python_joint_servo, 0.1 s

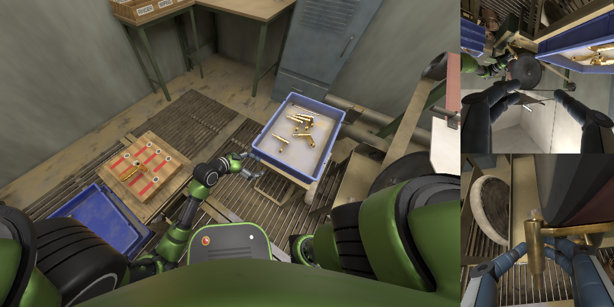R joints 99 0 99 55 -111 34, 177 -646 506, 47 -43 -77, -67 -74 0, 20, tips 0 -21 144, 12 16 147, -12 15 146. L joints -31 -10 126 26 -46 -126, 392 -148 694, -5 -94 -34, 100 -4 -4, 51, tips 0 35 145, 12 -34 146, -12 -34 146. Torso joints 292. Base. Head -4 58. Camera 100 -7 1284, 53 -4 -85, -7 -100 0
right.servo_j([1.720, 0.008, 1.728, 0.960, -1.932, 0.598])
right.gripper.move(0.020)
right.move_thumb(0.000, -0.021, 0.144)
right.move_index(0.012, 0.016, 0.147)
right.move_middle(-0.012, 0.015, 0.146)
left.servo_j([-0.550, -0.176, 2.197, 0.458, -0.811, -2.201])
left.gripper.move(0.051)
left.move_thumb(0.000, 0.035, 0.145)
left.move_index(0.012, -0.034, 0.146)
left.move_middle(-0.012, -0.034, 0.146)
torso.move(0.292)
base.move(0.000, 0.000, 0.000)
head.move(-0.070, 1.012)

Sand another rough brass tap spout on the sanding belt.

right.servo_j([1.721, 0.005, 1.736, 0.959, -1.933, 0.594])
right.gripper.move(0.005)
right.move_thumb(0.000, 0.006, 0.133)
right.move_index(0.012, -0.016, 0.128)
right.move_middle(-0.012, -0.007, 0.136)
left.servo_j([-0.549, -0.177, 2.197, 0.459, -0.810, -2.202])
left.move_thumb(0.000, 0.034, 0.145)
left.move_index(0.012, -0.033, 0.146)
head.move(-0.071, 1.012)
